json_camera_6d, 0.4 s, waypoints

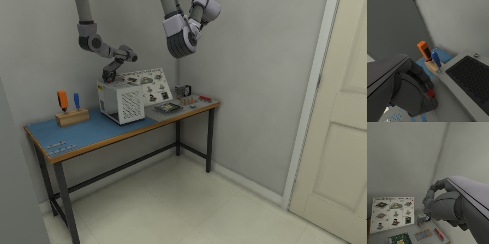R 33 -486 1227, -44 56 70, 3 -77 63, 0, tips 33 78 95, 26 110 121, 5 40 64, -11 38 58, -27 36 55. L -497 -283 1529, -12 85 51, 85 -17 49, 20, tips 15 -29 125, 22 -64 125, 5 -64 125, -11 -40 66, -27 -38 59. Base. Camera 1353, 1 -92 -38
{"right": {"position": [0.033, -0.486, 1.227], "rotation": [-0.898, -0.297, -0.324, 0.027, -0.773, 0.634], "gripper": 0.000, "thumb": [0.033, 0.078, 0.095], "index": [0.026, 0.110, 0.121], "middle": [0.005, 0.040, 0.064], "ring": [-0.011, 0.038, 0.058], "little": [-0.027, 0.036, 0.055]}, "left": {"position": [-0.497, -0.283, 1.529], "rotation": [-0.507, -0.493, 0.707, 0.854, -0.172, 0.492], "gripper": 0.020, "thumb": [0.015, -0.029, 0.125], "index": [0.022, -0.064, 0.125], "middle": [0.005, -0.064, 0.125], "ring": [-0.011, -0.040, 0.066], "little": [-0.027, -0.038, 0.059]}, "base": [0.000, 0.000, 0.000]}

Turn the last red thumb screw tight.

{"right": {"position": [0.033, -0.485, 1.226], "rotation": [-0.898, -0.298, -0.324, 0.027, -0.772, 0.635], "gripper": 0.000, "thumb": [0.033, 0.078, 0.095], "index": [0.026, 0.110, 0.121], "middle": [0.005, 0.040, 0.064], "ring": [-0.011, 0.038, 0.058], "little": [-0.027, 0.035, 0.055]}, "left": {"position": [-0.497, -0.283, 1.529], "rotation": [-0.521, -0.484, 0.704, 0.845, -0.175, 0.505], "gripper": 0.017, "thumb": [0.015, -0.031, 0.125], "index": [0.022, -0.062, 0.125], "middle": [0.005, -0.062, 0.125], "ring": [-0.011, -0.040, 0.066], "little": [-0.027, -0.038, 0.060]}, "base": [0.000, 0.000, 0.000]}
